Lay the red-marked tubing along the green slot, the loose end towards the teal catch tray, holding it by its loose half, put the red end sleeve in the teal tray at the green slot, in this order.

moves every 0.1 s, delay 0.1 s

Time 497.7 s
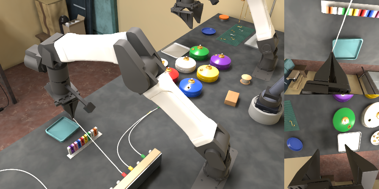C541 R564628520500600498445498417075 L446649397494600508423500437001

L497492513
L496490513
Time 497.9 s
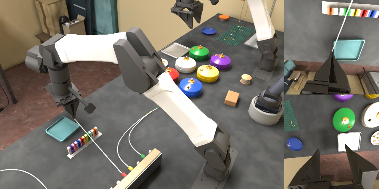C541 R564628520500600498445498417075 L447651398495600508422501438001

hold
hold
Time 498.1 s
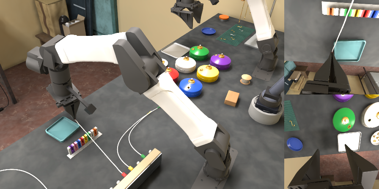C541 R564628520500600498445498417075 L447651398495600508422501438001

hold
L495497503503496501500
L495506495501490498500
L491509489500485498500
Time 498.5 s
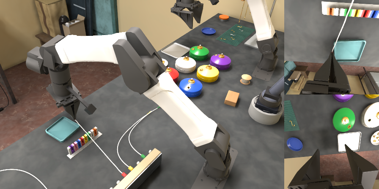C541 R564628520500600498445498417075 L447651398495600508422501438001

L487509487498481500500
L485512487498480501500
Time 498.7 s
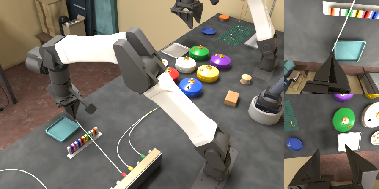C541 R564628520500600498445498417075 L447651397495600508424501435001

L486515491498481502500
L491520494498484501500
